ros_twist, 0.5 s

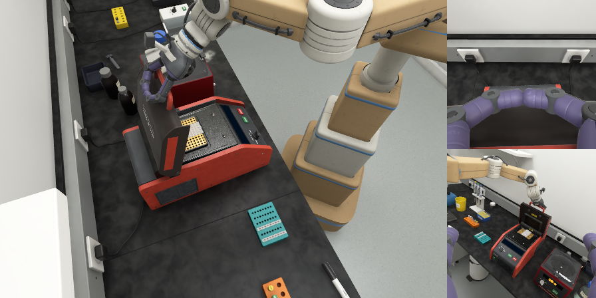R 260 -87 685, 19 96 -19, 97 -15 20, 126, tips 0 -74 146, 0 74 147. L 564 605 394, 51 57 -64, 74 -67 0, 0, tips 0 8 129, 0 -5 130. Camera 202 936 878, 23 -48 -85, -91 -42 -1

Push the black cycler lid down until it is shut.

right_twist: {linear: {x: 0.001, y: 0.000, z: 0.000}, angular: {x: 0.00, y: 0.00, z: 0.00}}
right_gripper: {position: 0.126}
right_thumb: {thumb_x: 0.000, thumb_y: 0.000, thumb_z: 0.000}
right_index: {index_x: 0.000, index_y: 0.000, index_z: 0.000}
left_twist: {linear: {x: -0.097, y: -0.111, z: -0.064}, angular: {x: -0.02, y: -0.02, z: -0.02}}
left_gripper: {position: 0.000}
left_thumb: {thumb_x: 0.000, thumb_y: -0.003, thumb_z: 0.001}
left_index: {index_x: 0.000, index_y: 0.000, index_z: 0.000}
